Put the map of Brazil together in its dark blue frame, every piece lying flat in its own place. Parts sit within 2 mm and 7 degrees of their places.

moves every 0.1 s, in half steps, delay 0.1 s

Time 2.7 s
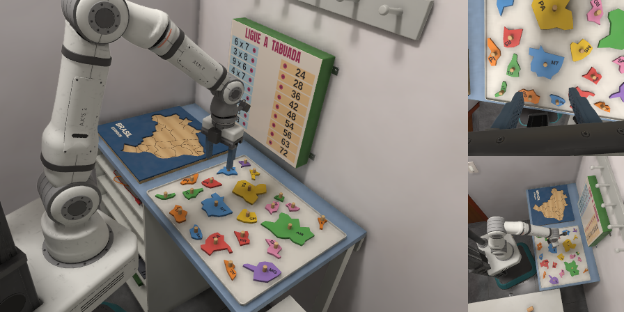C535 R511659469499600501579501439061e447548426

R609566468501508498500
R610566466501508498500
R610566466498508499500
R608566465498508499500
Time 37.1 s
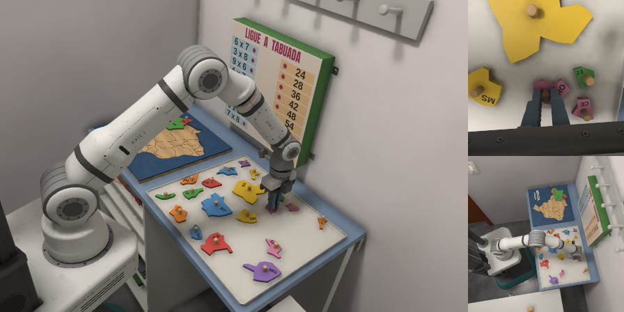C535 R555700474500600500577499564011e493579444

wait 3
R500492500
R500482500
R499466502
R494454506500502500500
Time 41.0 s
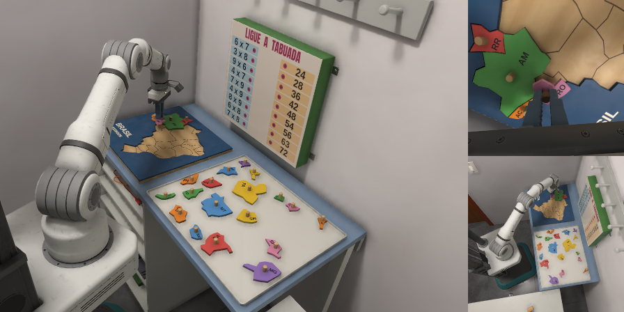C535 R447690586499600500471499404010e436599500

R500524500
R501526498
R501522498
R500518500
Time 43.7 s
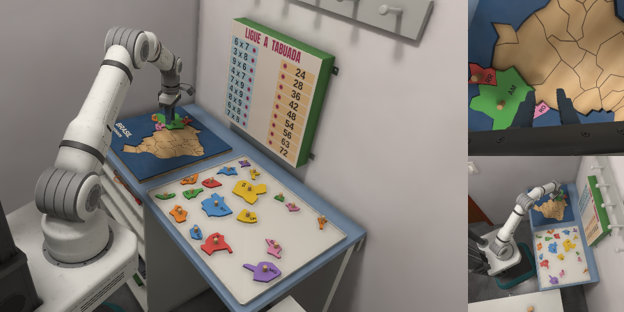C535 R462687571499600501474500403030e442587492

R595498401498492499500
R594500403500492500500
R594500403500494500500
R594498403498494499500
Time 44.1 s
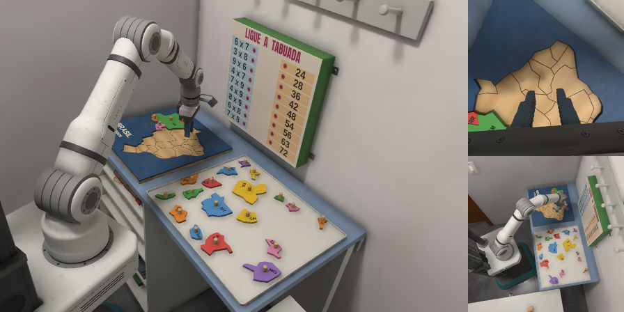C535 R482686550499600501479501402030e451577480

R594498403498494499500
R594500403498494499500
R594500403500494500500
R592500402500494500500
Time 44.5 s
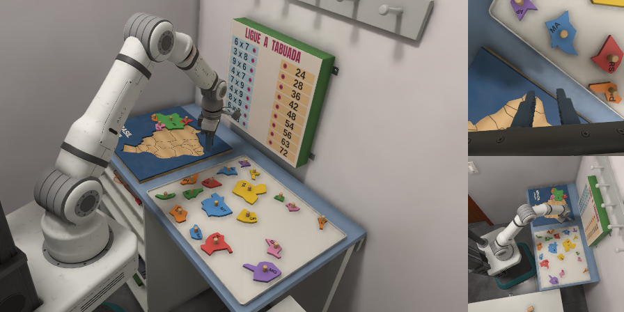C535 R503686529500600500484500401030e460571469

R594502403498494499500
R593508405498492499500
R592514407498492499500
R586518410498494499500
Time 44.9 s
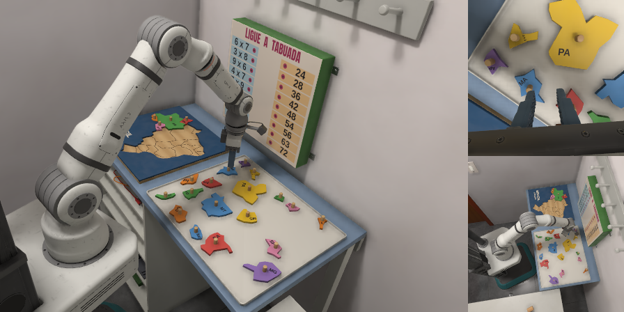C535 R523687509499600501489501401030e470570459

R569520428500496500500
R550520450
R529514472498498499500
R511508488
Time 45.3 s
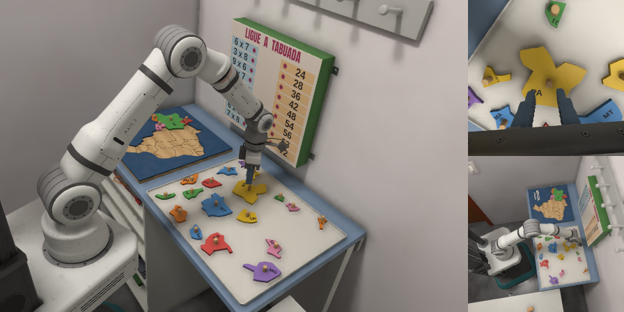C535 R536692495499600501492501400030e479572453

R502504496
hold
hold
hold
R499512502
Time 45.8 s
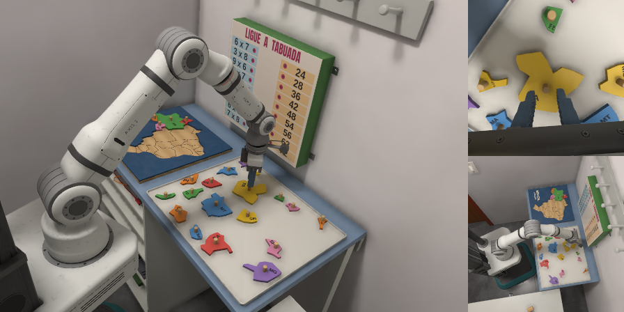C535 R537693494500600500492500400030e480573453

R499524502
R500532500
R500532500501500498470
R500522500
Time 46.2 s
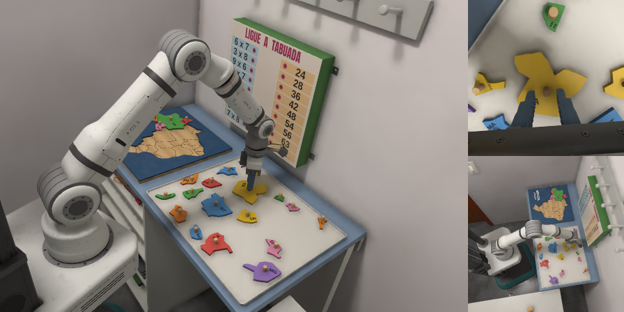C535 R537697494500600500492500400030e482575454

R500510500
hold
hold
hold
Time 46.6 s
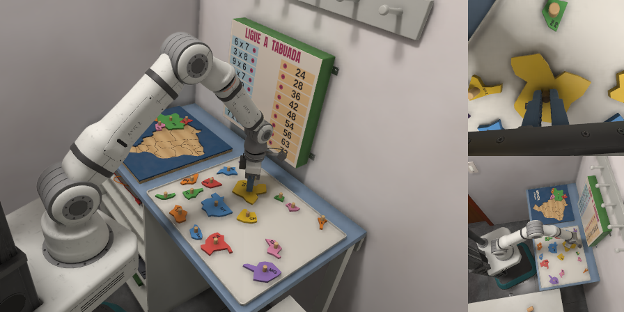C535 R537700494500600500492500400011e483576455

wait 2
R500492500
R500482500
R499466502
R495454504500498500500
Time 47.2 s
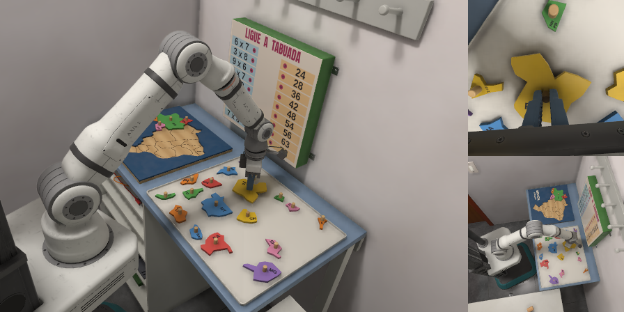C535 R537698494500600500492500400011e482575454

R485448519500494500500
R472450539500488500500
R452462563500480500500
R437474582500472500500
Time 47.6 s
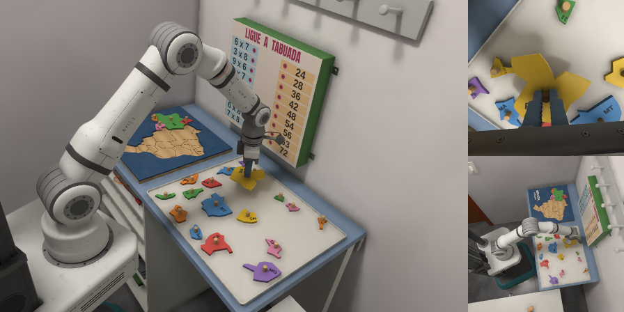C535 R533687500500600500499500400011e477571454

R429488593499470502500
R427496597500468500500
R427500597502468501500
R425500596502468501500
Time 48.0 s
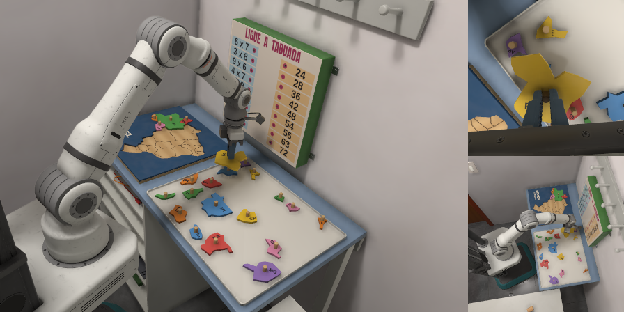C535 R517685520501600500522500402011e469571462

R426498598502468501500
R426500598500468500500
R427500597500468500500
R425500596502468501500
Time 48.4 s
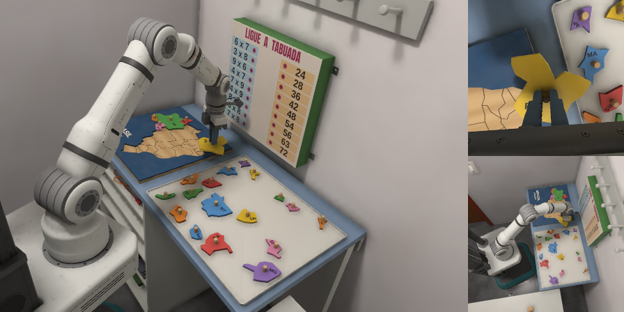C535 R501685541500600500544500410011e462575472

R426502598502468501500
R427506597500468500500
R428512595500470500500
R431516588502472501500
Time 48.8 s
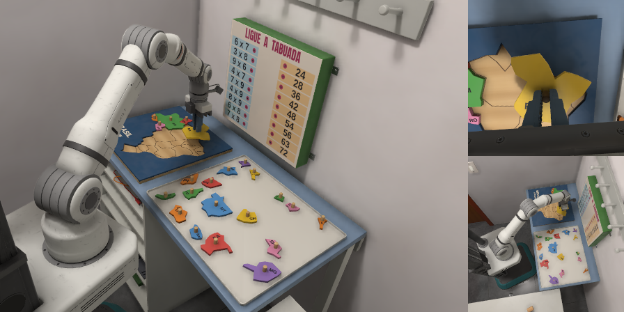C535 R485686562500600500564500423011e455583484

R445518572502476501500
R461518551502482501500
R477512529
R492508511501496498500
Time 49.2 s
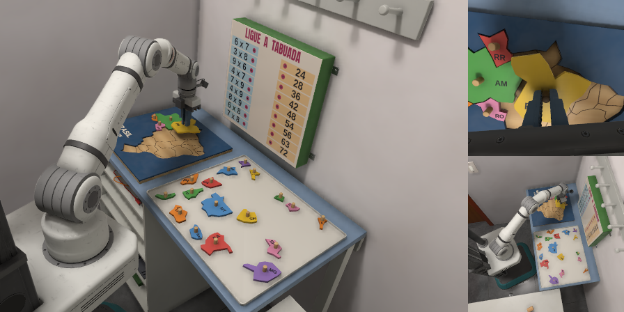C535 R474690575500600500576500435011e449593493

hold
R500500500500500500500
hold
hold
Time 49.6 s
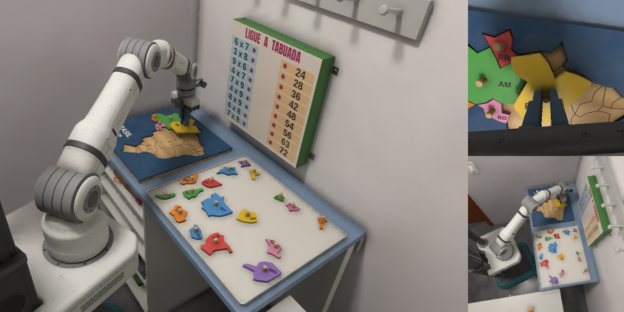C535 R474690576500600500576500435011e449594494

R500508500501500503500
R500516500500500504500
R500522500
R500524500
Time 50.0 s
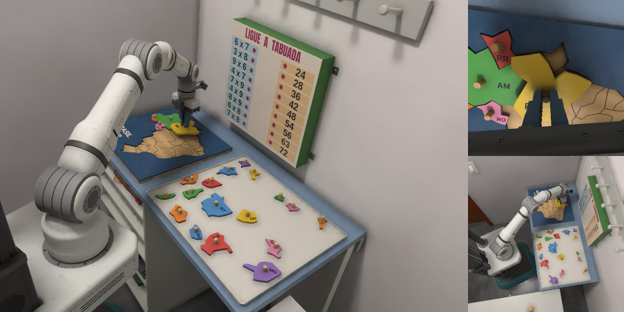C535 R474693577498600500576502435011e450595495

R499522497
R501518498
R500512500
R500508500
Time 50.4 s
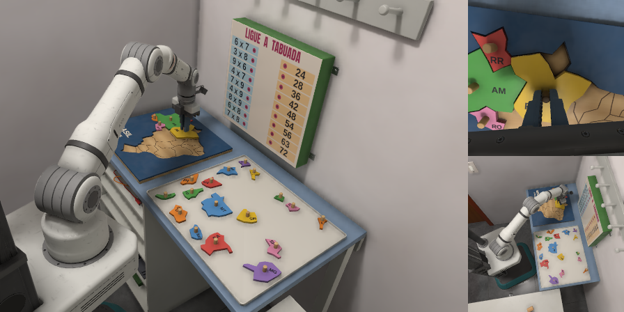C535 R474697576498600500576502435011e450598496

hold
hold
R500502500500498500510
R500502500500498500509
hold
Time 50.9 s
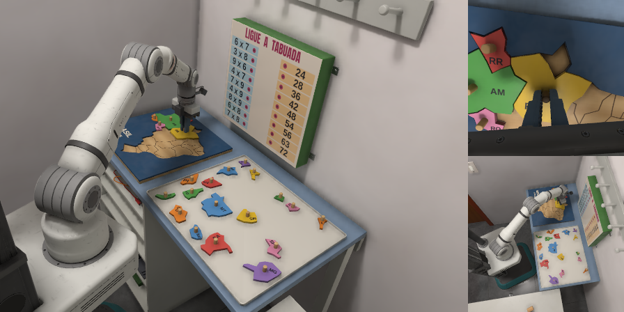C535 R474698576499600500576501435011e450598496

hold
hold
hold
R500492500
R498484499
